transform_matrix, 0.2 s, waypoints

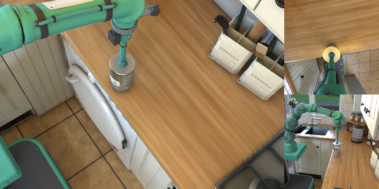R 635 -45 138, 1 0 -100, 0 -100 0, 0. Camera 318 -446 1025, 31 28 -91, 80 -59 9
matrix: 1.000 -0.002 0.008 0.635 -0.001 -1.000 -0.002 -0.045 0.008 0.002 -1.000 0.138; gripper: 0.000

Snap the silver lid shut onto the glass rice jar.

matrix: 1.000 -0.001 0.002 0.635 -0.001 -1.000 -0.003 -0.046 0.002 0.003 -1.000 0.130; gripper: 0.040
